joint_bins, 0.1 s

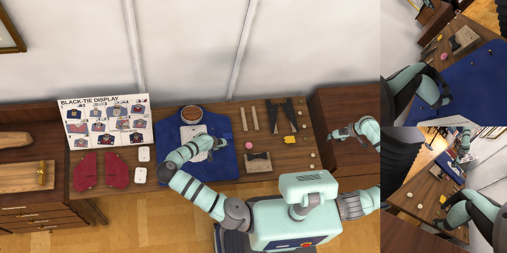R joints 22 80 -13 107 138 -89 -30, 399 -336 1002, 0 0 -100, 20 98 0, 17, tips 13 19 104, 13 60 105, 5 36 62. L joints 81 75 -98 110 120 -30 -30, 439 202 914, 0 -1 -100, -34 94 -1, 4, tips 15 -26 90, 15 -48 91, 5 -36 59. Torso joints 281. Base. Camera -232 482 2761, 40 -7 -91, -10 -99 3

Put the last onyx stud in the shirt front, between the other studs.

128 128 128 128 128 128 128 53 128 128 128 128 128 128 128 128 128 122 132 135 119 140 122 117 6 128 128 128 128 128 128 128 128 128 127 128 128 128
